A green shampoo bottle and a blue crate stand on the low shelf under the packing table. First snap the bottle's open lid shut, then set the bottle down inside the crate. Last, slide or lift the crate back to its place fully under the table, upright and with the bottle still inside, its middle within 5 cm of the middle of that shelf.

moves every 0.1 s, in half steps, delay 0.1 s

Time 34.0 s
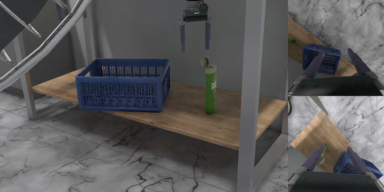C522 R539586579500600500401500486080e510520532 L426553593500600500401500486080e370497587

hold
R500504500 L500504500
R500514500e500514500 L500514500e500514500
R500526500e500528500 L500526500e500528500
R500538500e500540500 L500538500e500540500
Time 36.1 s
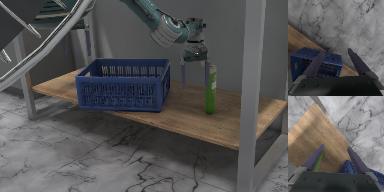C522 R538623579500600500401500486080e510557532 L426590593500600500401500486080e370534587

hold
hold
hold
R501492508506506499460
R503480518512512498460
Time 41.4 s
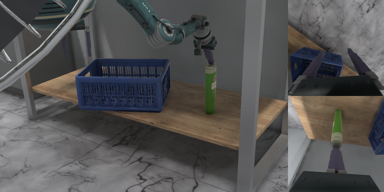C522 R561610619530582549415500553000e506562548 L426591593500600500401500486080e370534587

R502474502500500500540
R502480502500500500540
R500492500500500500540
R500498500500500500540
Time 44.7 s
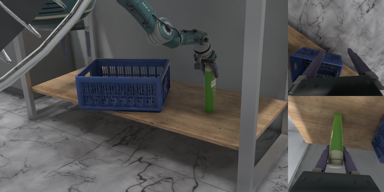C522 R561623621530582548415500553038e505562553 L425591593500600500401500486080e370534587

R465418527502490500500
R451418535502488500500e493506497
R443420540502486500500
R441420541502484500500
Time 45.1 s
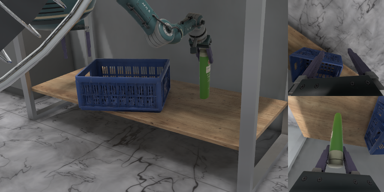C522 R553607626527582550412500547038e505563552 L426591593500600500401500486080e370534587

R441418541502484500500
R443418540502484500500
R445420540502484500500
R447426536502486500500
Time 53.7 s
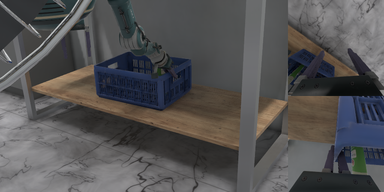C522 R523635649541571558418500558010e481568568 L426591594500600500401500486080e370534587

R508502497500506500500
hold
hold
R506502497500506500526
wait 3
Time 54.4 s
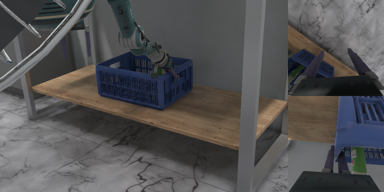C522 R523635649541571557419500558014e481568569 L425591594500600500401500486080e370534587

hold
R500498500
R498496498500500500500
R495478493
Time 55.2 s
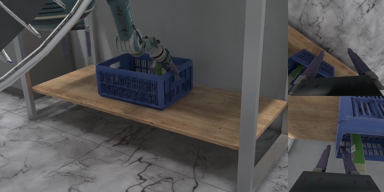C522 R521625645542571557420500560036e477572557 L426591594500600500401500486080e370534587

R452438436
R458454443
R470468458
R483484478
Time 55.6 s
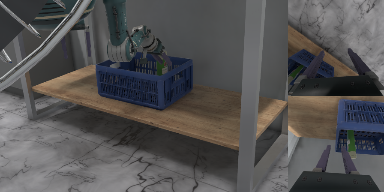C522 R512613633542571557420500560036e470573545 L426591593500600500401500486080e370534587

R493492493
R498498498
hold
hold
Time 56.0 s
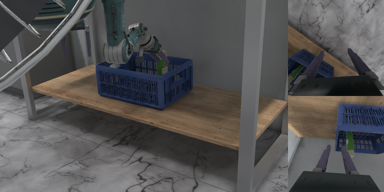C522 R510611631542571557420500560036e469573543 L426591594500600500401500486080e370534587

hold
hold
hold
R500500502
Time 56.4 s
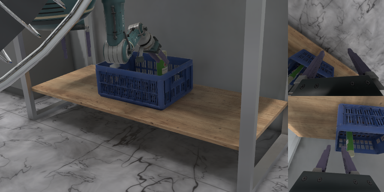C522 R510611631542571557420500560036e469573543 L426591594500600500401500486080e370534587

hold
hold
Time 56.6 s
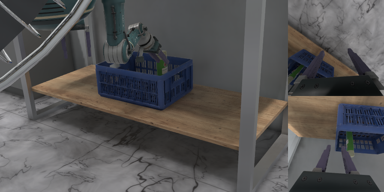C522 R510611631542571557420500560036e469573544 L426591594500600500401500486080e370534587

hold
hold
hold
hold
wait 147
done
